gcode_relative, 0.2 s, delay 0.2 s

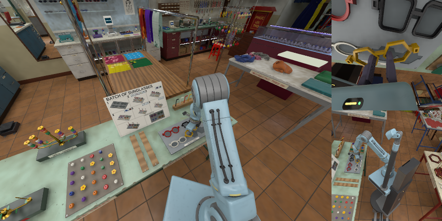R 519 138 45, -1 0 -100, 92 -38 -1, 25. Base. Head 15 46. Camera 18 206 713, 67 18 -72, 26 -97 0

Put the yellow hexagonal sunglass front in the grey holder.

G91 G1 X4.4 Y-16.2 Z-3.5 A0.0 B0.1 C-7.4 S0.0
